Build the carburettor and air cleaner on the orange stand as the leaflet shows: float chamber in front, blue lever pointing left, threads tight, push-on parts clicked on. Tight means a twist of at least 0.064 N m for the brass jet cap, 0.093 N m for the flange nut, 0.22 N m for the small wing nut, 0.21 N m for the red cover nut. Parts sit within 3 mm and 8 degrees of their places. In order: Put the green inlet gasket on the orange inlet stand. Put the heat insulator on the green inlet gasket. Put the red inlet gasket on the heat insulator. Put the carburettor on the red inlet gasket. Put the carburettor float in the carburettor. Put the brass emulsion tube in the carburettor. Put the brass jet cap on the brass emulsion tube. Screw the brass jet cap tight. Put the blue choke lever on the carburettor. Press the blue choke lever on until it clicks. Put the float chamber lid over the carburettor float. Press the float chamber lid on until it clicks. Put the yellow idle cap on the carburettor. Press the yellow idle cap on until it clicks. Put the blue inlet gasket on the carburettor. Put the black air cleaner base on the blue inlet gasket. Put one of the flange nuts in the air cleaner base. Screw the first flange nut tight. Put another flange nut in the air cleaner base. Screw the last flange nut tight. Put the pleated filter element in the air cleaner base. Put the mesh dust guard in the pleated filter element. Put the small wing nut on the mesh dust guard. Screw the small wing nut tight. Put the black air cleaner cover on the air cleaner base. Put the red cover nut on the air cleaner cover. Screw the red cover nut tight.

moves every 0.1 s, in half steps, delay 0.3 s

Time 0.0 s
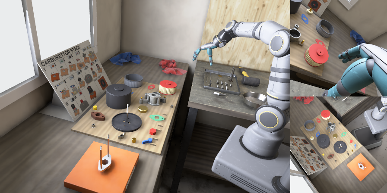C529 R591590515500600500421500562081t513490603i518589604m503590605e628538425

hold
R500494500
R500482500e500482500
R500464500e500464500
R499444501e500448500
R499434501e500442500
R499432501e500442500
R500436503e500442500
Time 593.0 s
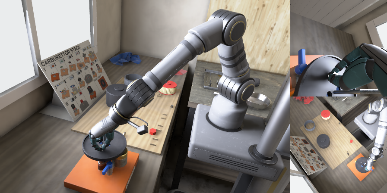C529 R480616370494599516406500465000t514532603i514546605m505537555e565526406

R498500505500536500500i501488496
R498500505500538500500t499511496i501489496
R496500506502538499500t499509497i501491497
R497500508502540499500t499506498i501493498
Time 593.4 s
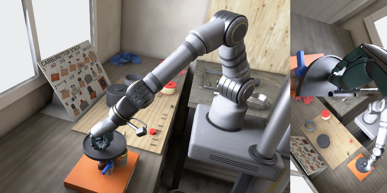C529 R480616370496599516403500475000t514531604i514547605m505538553e565527404

R497500510502540499500t500504499i501496499
R499500509500540500500t500504499i500497499m500499501
R499500509500540500500t501503499i500498499m500499502
R499500509501540502500t500502499i499499499m500499503
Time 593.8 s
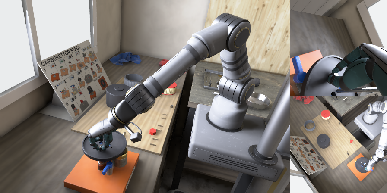C529 R480616370499599517400500494001t513529604i514547605m505538553e566528399

R499502509502538499500m500499504
R499500509502530499500t501503499
R500500511502520499500t502508498i501494498
Rt502513496i501489496
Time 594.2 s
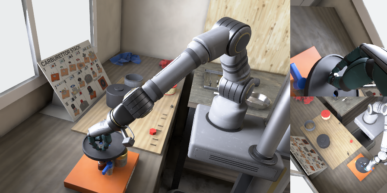C529 R480616370502599516401500515001t512529604i514548605m505537555e565530396

R502500510t503519493i502484493m500501498
Ri502485494m500500498
Rt502516494i502486495m500500497
R501498504500500500500t499510496i502488495m500500498
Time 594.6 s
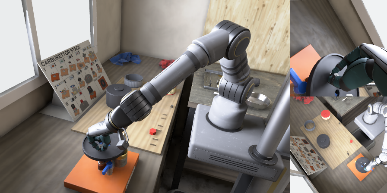C529 R480616370504599516403500525000t513530604i514547604m505536557e564532394

hold
Rm500501499
Rm500501499
hold
R501498502500500500500
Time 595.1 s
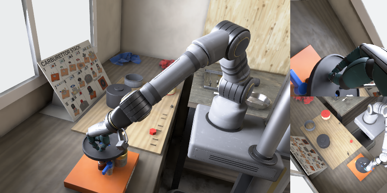C529 R479616369504599516403500525000t516534603i514546605m505537554e564533393

hold
hold
Ri502488495m500500499
Rt498504498i502491496
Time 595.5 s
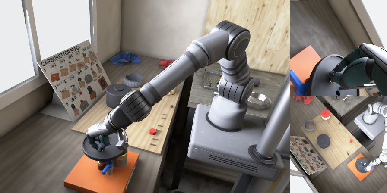C529 R479616369504599516403500525000t517537602i514545604m505538553e564533393

Rt498503498
Rt497498499i500497498m500500502
Rt496488502i498508502m500499506
Rt497483503i498515503m500497507
Rt497483503i498515503m500499507
Ri499510501
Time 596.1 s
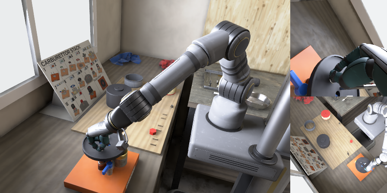C529 R479616369504599516403500525000t517538601i515543604m505538553e564533393

R501500502t499497500i499503500m500501503
hold
Rt500502500
hold
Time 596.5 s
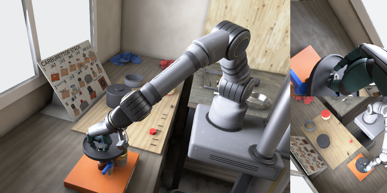C529 R479616369504599516403500525014t513521604i512558607m505536561e564533393

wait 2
R501500508501502504500t500501500
R503500512502506506500
R503500512t500501501
R501500508501504504500
hold
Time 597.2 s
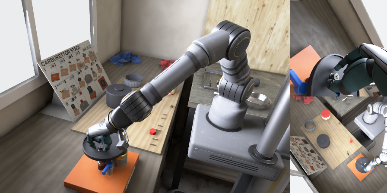C529 R480616370504599516403499525013t513522604i512559606m506537562e564533393

hold
hold
hold
Rt500505500i501494500
